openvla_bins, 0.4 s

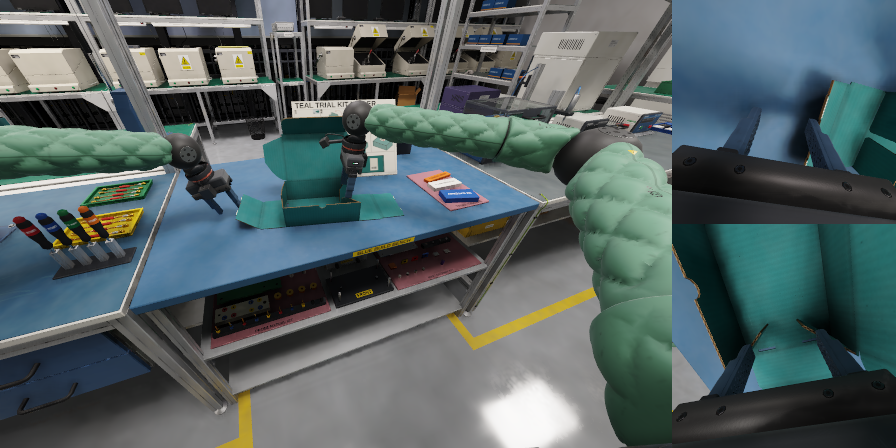R 33 -119 751, -13 79 61, -14 -62 77, 77. L -344 -55 748, 24 62 74, 95 -29 -6, 56. Base. Head -8 38. Camera 457, 0 -78 -62

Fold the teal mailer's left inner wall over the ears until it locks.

128 128 128 128 128 128 180 165 120 127 142 159 85 130 128 128 128 128 128
